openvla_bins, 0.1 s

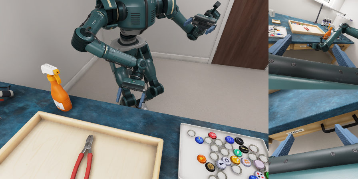R -27 66 762, -27 94 -20, -94 -21 25, 110. L 314 -314 771, -67 53 -52, -74 -51 44, 110. Camera 643, 0 -76 -64

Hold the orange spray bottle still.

115 114 121 126 132 133 254 128 128 128 128 128 128 255
